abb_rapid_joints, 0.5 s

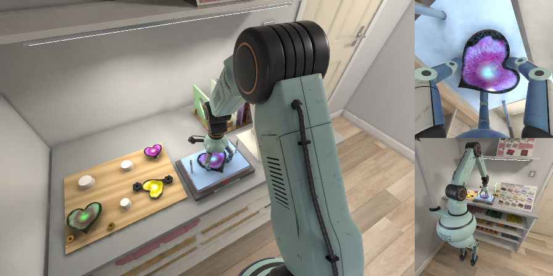R joints 9 31 108 2 35 48, 464 -75 922, 0 0 -100, 53 -85 0, 84, tips 0 -50 147, 44 25 147, -43 25 147. Torso joints 308. Base. Head -27 46. Camera 42 174 1561, 62 -31 -72, -45 -89 0
MoveAbsJ [9.1,31.2,108.3,1.8,35.2,47.7], vmax, fine, tool0;
g_MoveTo 84.0;
Set_thumb [0.0,-50.0,146.6];
Set_index [44.0,25.2,146.6];
Set_middle [-42.6,25.0,146.6];
Set_torso [307.6];
Set_base [0.0,0.0,0.0];
Set_head [-26.9,46.2];

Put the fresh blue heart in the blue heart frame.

g_MoveTo 99.6;
Set_thumb [0.0,-56.5,146.6];
Set_index [49.6,28.5,146.6];
Set_middle [-50.3,29.0,146.6];
Set_head [-26.9,46.3];
